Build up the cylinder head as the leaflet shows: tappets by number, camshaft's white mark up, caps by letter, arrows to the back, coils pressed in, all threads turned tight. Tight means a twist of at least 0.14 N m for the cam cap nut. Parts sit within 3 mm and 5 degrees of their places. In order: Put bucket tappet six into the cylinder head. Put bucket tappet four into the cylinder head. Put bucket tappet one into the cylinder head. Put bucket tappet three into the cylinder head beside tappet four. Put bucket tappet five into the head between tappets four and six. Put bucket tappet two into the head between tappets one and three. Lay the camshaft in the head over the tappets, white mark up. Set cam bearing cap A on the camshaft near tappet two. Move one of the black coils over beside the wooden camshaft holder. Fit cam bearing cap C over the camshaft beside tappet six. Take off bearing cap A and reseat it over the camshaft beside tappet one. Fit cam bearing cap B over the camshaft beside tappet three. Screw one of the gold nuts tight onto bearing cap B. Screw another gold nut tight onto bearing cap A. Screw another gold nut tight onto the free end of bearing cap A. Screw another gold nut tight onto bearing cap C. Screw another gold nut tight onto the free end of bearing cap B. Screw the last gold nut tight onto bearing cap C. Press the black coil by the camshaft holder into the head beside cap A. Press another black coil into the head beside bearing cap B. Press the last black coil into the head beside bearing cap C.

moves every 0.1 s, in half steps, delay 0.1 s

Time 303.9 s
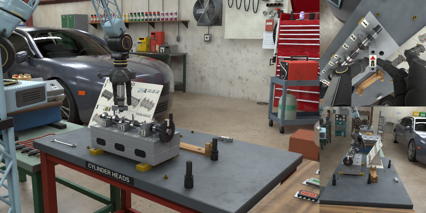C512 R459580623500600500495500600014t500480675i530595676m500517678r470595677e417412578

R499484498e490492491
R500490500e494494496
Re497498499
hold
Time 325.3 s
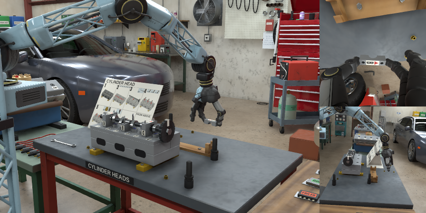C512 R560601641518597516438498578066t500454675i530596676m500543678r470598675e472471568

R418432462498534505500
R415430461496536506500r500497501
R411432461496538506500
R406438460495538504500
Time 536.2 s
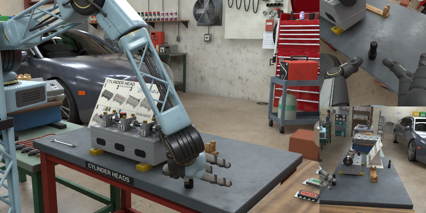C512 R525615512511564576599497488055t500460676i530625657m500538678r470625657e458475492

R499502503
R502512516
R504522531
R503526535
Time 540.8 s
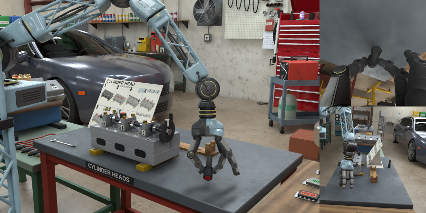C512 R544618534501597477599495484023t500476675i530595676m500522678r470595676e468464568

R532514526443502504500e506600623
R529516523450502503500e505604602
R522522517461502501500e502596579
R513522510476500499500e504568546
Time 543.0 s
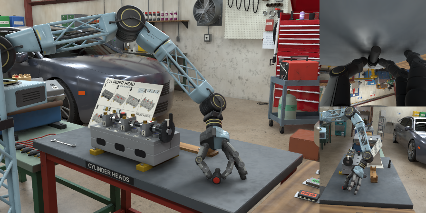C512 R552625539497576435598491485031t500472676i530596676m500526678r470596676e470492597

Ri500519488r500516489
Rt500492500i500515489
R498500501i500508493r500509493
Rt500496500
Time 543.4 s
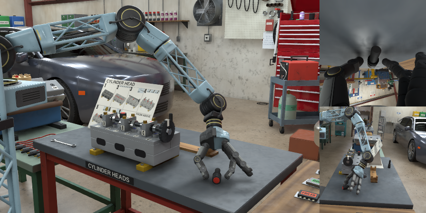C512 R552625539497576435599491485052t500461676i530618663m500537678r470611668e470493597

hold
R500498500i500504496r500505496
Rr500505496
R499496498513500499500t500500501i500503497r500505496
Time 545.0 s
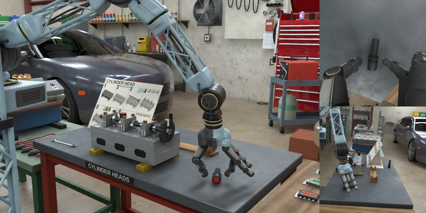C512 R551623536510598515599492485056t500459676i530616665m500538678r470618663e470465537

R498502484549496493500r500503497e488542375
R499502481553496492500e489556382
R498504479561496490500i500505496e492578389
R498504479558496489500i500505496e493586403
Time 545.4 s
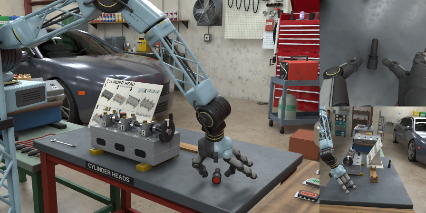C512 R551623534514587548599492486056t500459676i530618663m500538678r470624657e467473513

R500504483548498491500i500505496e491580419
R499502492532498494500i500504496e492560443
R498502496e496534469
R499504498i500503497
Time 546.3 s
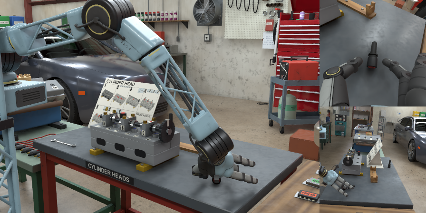C512 R551623531517564575599491485056t500459676i530622659m500538678r470625657e466490496

R498504501501504502500
R499508503501508502500
R501510502500510500500
R501508502500510500500
R499506503
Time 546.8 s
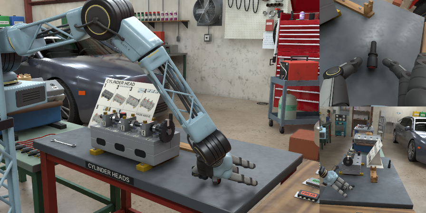C512 R551624531519564574598492482056t500459676i530622659m500538678r470625657e465490495

hold
R500500500
hold
Rt500501500i500503497m500498500
Rt500505500m500495500
hold
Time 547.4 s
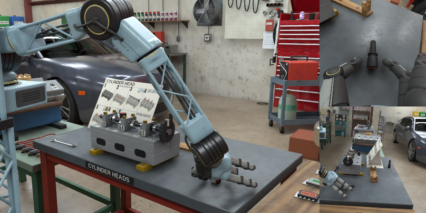C512 R551625532522564573597492478055t500459676i530622660m500538678r470625657e465489494

Rt500505500m500495500
Rt500505500m500495500
Rt500505500m500495500
Rt500505500m500495500
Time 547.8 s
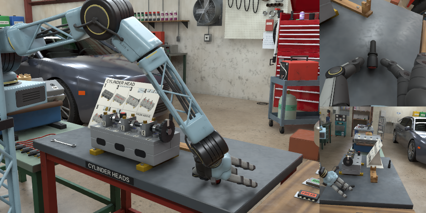C512 R551625532522564573597492478043t500465676i530621660m500531678r470625657e465489494

Rt500505500m500495500
Rt500505500m500495500
Rt500505500m500495500
Rt500505500m500495500
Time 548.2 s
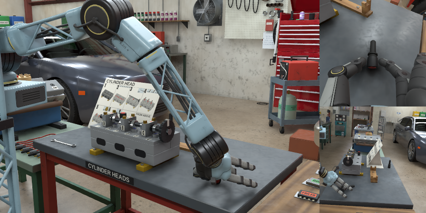C512 R551625532522564573597492478032t500470676i530621660m500525678r470625657e465489494

Rt500504500m500495500
Rt500506498i500503497m500490497r500499501
Rt500521492i500500499m500467485r500494505
Rt500535483i500497503m500449468r500493506
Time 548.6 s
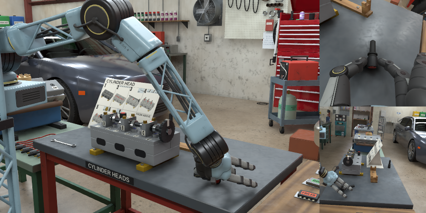C512 R551625532522564573597492478026t500473676i530621661m500523678r470624657e465489494

Rt500539479i500494505m500445462r500492506
R500498500t500539479i500494505m500445462r500492506
R500494500i500493505r500492506
R500490500i500494504m500444462r500492505
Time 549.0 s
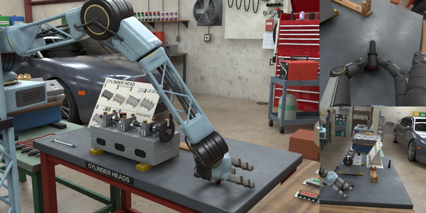C512 R551625532522564573597492478023t500475674i530614666m500522677r470615665e465489494

R500484500t500538481i500496503r500492505
R498478501i500495503r500492505
R495460504498500501500r500492505
R490440513494500500500i500498501r500492505
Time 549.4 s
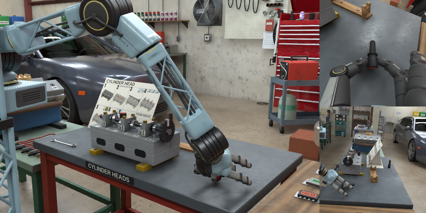C512 R551622532522564573597492478023t500476674i530607671m500522677r470605671e464487495

R480426525487500501500i500497501r500493504e477408524
R468422539483500505500i500496502e474392543
R463420543479500506500
R463418547476500505500i500495503r500499500
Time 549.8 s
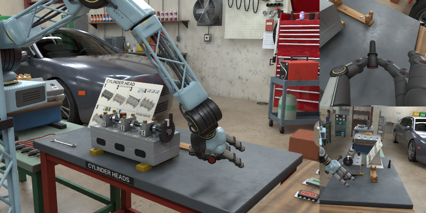C512 R546606538521572566597492478023t500476674i530603673m500522677r470597676e460469500

R463418547476500505500
R460418551475500508500
R458418551473498509500i500499500r500498501
R455420559471498508500e448406607
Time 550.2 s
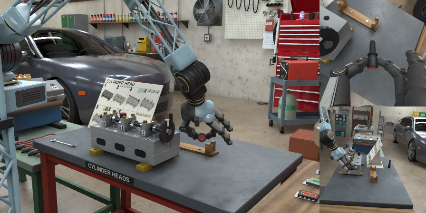C512 R539591546519582554597492479023t500476674i530599675m500522677r470597676e452444518

R447428567465500510500e440414598
R441440573463500511500i500498501r500499500e441426593
R444456575463498511500e450444594
R447470571463498511500e458458595
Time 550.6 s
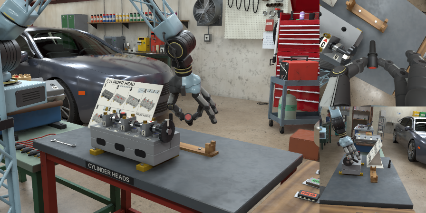C512 R526575561513595530598493481023t500476674i530597675m500522677r470594677e440426538

R447482571463500509500e465472594
R447490571463500509500e472482591
R447496571463500511500e479492586
R445498572463500509500e484498584
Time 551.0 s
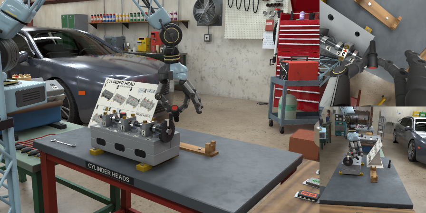C512 R515572576506600504598495482023t500476674i530596676m500522677r470594676e432418557

R440502576461500509500e491506579
R436502582457500511500e502516575
R432502592453500512500e516530571
R427502597449500512500e532542569
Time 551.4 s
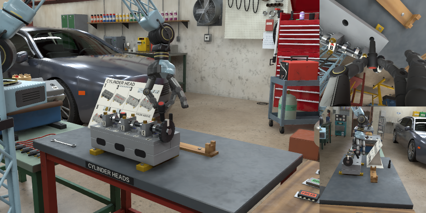C512 R501572592499597475599497483023t500476674i530596676m500522677r470594676e429419573

R428502594451500511500e534552579
R434504587454500510500e525556593
R445504572463500509500
R460504555471500508500
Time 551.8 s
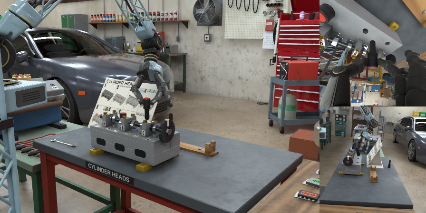C512 R486572610492583445599499484023t500476674i530596676m500522677r470594676e434428590

R477506529483500505500
R493512509
R500512500
R500508500
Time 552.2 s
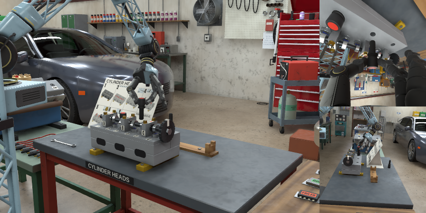C512 R482573615490576436599500484023t500476674i530596676m500522677r470594676e436435601

hold
R500502500
hold
hold
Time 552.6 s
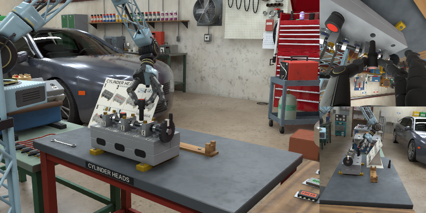C512 R482574615490576436599500484023t500476674i530596676m500522677r470594676e436436601

hold
R499516503501500497500
R499532507503500497500
R498532505503500497500t500537481i500499500m500444461
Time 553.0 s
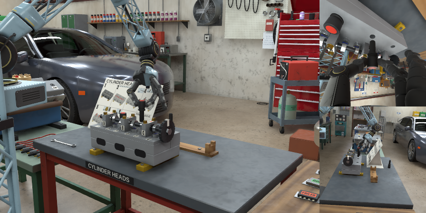C512 R482577616490577437599499484023t500476674i530596676m500522677r470594676e436436601

R499520503
R498510501
R500510500
R500512500
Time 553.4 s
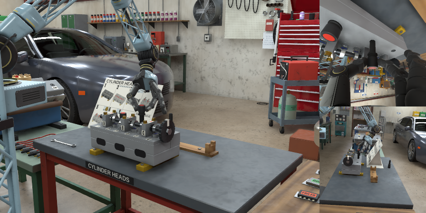C512 R482581616491578438599498484023t500476674i530595676m500522677r470594676e437438603

R500512500
hold
R500502500
hold
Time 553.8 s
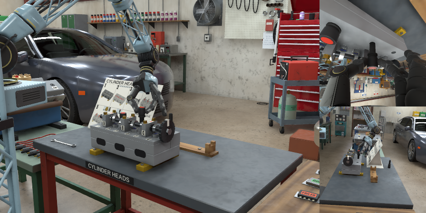C512 R482583616491578438599498484023t500476674i530595676m500522677r470594676e438440604

hold
R500512500e510510498
R500524500
R500532500
R499530503
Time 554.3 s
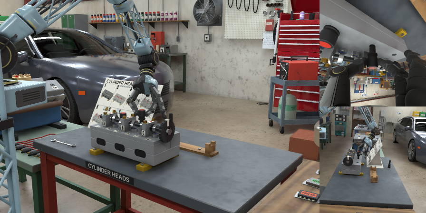C512 R482587616491578438599498484023t500475674i530595676m500522677r470594676e440442604

R500530500
R500528500
R500522500
R500516500
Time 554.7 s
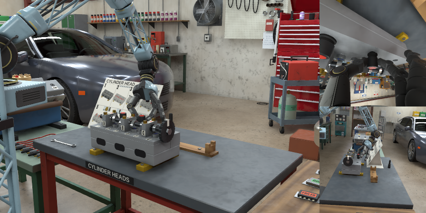C512 R482593616491578438599498484023t500475674i530595676m500521677r470594676e442446607

R502514499
R502518499
R502524499
R502528499
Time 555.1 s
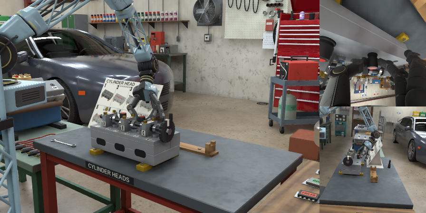C512 R482594616491577437599498484022t500476674i530595676m500521677r470594676e442447608

R502526499t500538481i500499500m500445463
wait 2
R502518499
R502508499
R502504499e504498490
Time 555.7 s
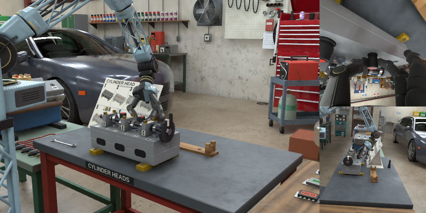C512 R481594616491577437599498484022t500476674i530594676m500522677r470594676e442447608

R502498499
R502496499
R502496499
hold
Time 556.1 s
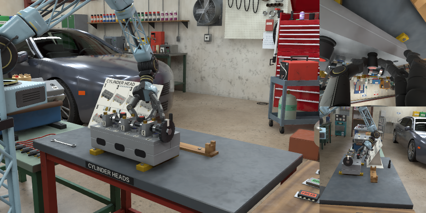C512 R481594616491578438599498484023t500475674i530594676m500521677r470594676e443447607

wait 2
R502498499t500521492m500468485
Rt500499500m500499500
Rm500500501
Rm500501500
R499494498t500501499
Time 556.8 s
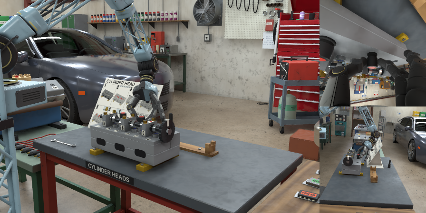C512 R482594616491578438599498484027t500472675i530594676m500523678r470594676e443446607

R499486498t500500499m500501499
R500464500t500496499i500502499m500504499r500502499
R504442505503498503500t500491500i500515492m500511499r500515492
R515420526513494510500t500485501i500517491m500514500r500517491
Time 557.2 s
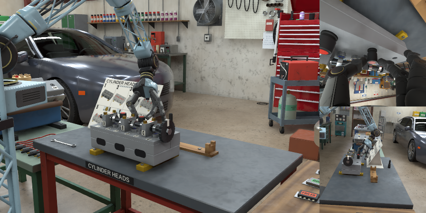C512 R482588616491578438599498484032t500470674i530595676m500526677r470595676e441444605

R525410546521488520500t500489501i500521488r500517490e496462448
R535408559527484524500t500494501i500517488m500506501r500515489e505470442
R540412566532482526500i500512491r500513490e511480446
R541420574537480526500i500506495r500510492e519494451
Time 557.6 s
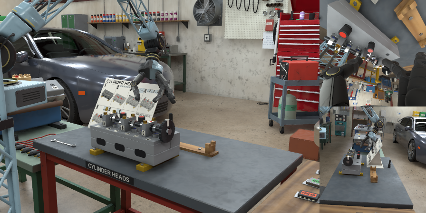C512 R488569627486586451599513495056t500459676i530619662m500538678r470616663e439435596

R546430581541476527500e530508456
R551448587545474527500i500504496e543526461
R555462592550472527500e555544465
R557478598554470526500r500501499e563562470
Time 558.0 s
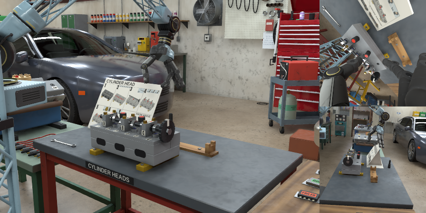C512 R497556646475594475593530520056t500459676i530624658m500539678r470624658e444436586

R558490600557468522500e568576477
R557500598558470520500e568588481
R554504597558470515500e566596488
R554518595557472512500e561604501
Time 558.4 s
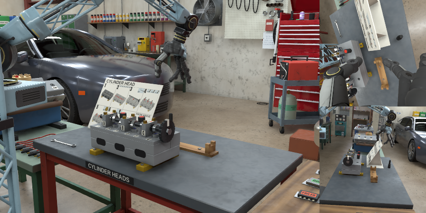C512 R509553667463593506579529554056t500459676i530625657m500539678r470624657e458452582

R552532591556474510500e546602522
R544558582551480508500e538602530
R536582567543484504500e533606528
R526604548531490502500e528602521
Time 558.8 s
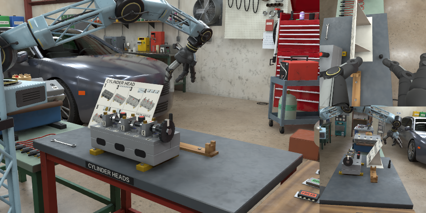C512 R519561686453583531566509575056t500459676i530625657m500539678r470625657e468474587

R516616530520496501500
R507622517511498500500
R505624511506498500500
R504622509506500500500
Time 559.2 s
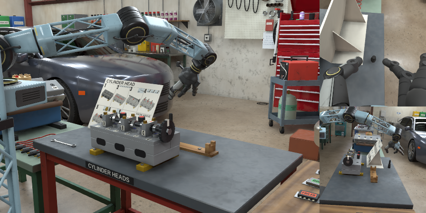C512 R523585692451578539562500578056t500459676i530625657m500539678r470625657e473494591

R503616507506500498500
R502594506504500498500
R502570506502500499500
R502544504502500499500
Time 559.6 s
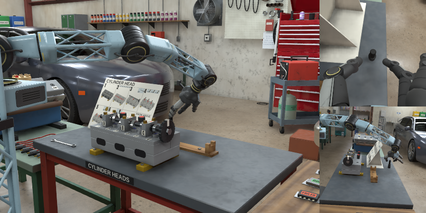C512 R523607694450576541562497579056t500459676i530625657m500539678r470625657e474512595

R500524500
R500512500
R500510500
R500506500
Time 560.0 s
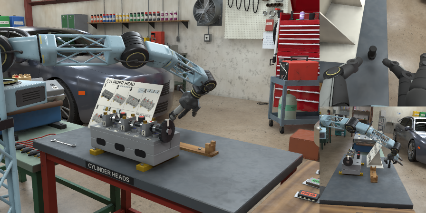C512 R523613694451576542562496579056t500459676i530625657m500539678r470625657e474518597

hold
R500500500
hold
hold
hold
